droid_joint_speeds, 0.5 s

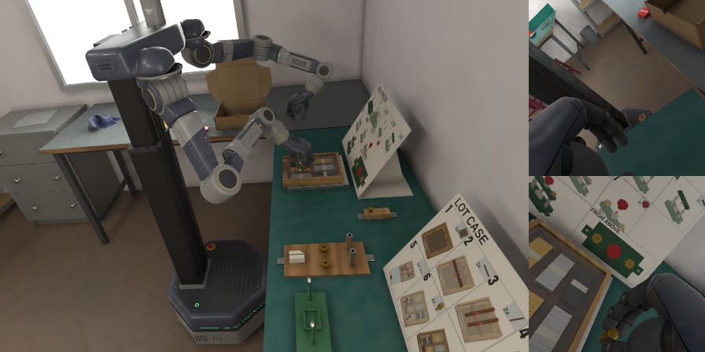R joints 41 41 -98 107 5 -81 67, 452 -64 112, 5 0 -100, 100 0 5, 5, tips 15 36 124, 24 56 125, 7 56 125, -10 43 56, -22 42 51. L joints 36 79 -102 55 102 -110 -158, 452 291 141, -4 0 -100, 100 0 -4, 28, tips 15 -25 124, 24 -67 125, 6 -68 125, -10 -40 66, -22 -39 60. Torso joints 661. Base. Camera 441 -1094 782, -11 82 -56, 99 5 -12

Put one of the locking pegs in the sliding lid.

[-0.14, -0.26, -0.31, 0.04, -0.38, -0.19, 0.33, 1.00, -0.001, -0.009, 0.004, 0.000, 0.002, 0.002, -0.001, 0.005, 0.004, 0.000, 0.000, 0.000, 0.000, 0.000, 0.000, 0.00, 0.00, 0.00, 0.00, 0.00, 0.00, 0.00, 0.71, 0.000, 0.000, 0.000, 0.000, 0.000, 0.000, 0.000, 0.000, 0.000, 0.000, 0.000, 0.000, 0.000, 0.000, 0.000, 0.000, 0.000, 0.000, 0.000]
